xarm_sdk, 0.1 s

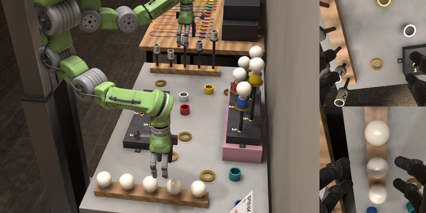R 453 -389 161, 0 0 -100, 0 100 0, 63, tips 18 -40 147, 18 39 147, -18 39 147, -18 -39 147. L 428 408 257, 0 -1 -100, -15 -99 1, 104, tips 18 60 147, 18 -60 147, -18 -60 147, -18 60 147. Base. Camera 679 -1436 1121, -18 81 -56, 98 18 -4
right.set_servo_cartesian([453.0, -389.2, 160.5, 180.0, -0.1, 180.0])
right.set_gripper_position(422)
right.move_thumb(18.4, -39.5, 146.8)
right.move_index(18.4, 39.0, 146.7)
right.move_middle(-18.4, 39.0, 146.7)
right.move_ring(-18.4, -39.0, 146.7)
left.set_servo_cartesian([427.7, 407.9, 256.7, 179.7, 0.2, -8.9])
left.set_gripper_position(701)
left.move_thumb(18.4, 60.1, 146.9)
left.move_index(18.4, -59.9, 146.9)
left.move_middle(-18.4, -59.9, 146.9)
left.move_ring(-18.4, 59.9, 146.9)
base.move(0.0, 0.0, 0.0)

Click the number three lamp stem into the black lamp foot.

right.set_servo_cartesian([452.3, -389.0, 160.9, 180.0, -0.1, 180.0])
right.set_gripper_position(425)
right.move_thumb(18.4, -39.1, 146.6)
right.move_index(18.4, 39.4, 147.0)
right.move_middle(-18.4, 39.4, 147.0)
right.move_ring(-18.4, -39.8, 147.0)
left.set_servo_cartesian([439.3, 457.2, 251.9, 179.9, -0.2, -16.9])
left.set_gripper_position(604)
left.move_thumb(18.4, 55.1, 146.9)
left.move_index(18.4, -48.9, 146.9)
left.move_middle(-18.4, -48.9, 146.9)
left.move_ring(-18.4, 48.9, 146.9)
